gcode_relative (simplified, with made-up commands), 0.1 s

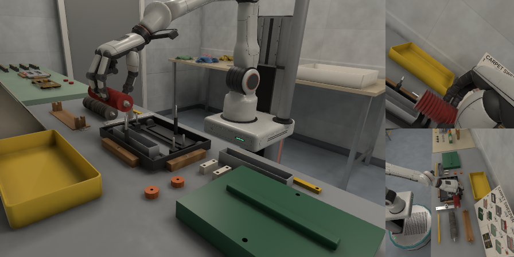R 652 -43 955, 20 0 -98, 98 -1 20, 44, tips 22 34 176, 34 98 178, 9 99 178, -14 60 79, -31 59 72. Camera 1016 686 1145, -65 -67 -35, -73 68 4

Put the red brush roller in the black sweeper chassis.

G91 G1 X-6.5 Y21.7 Z1.1 A-0.1 B-0.4 C0.1 S29.2
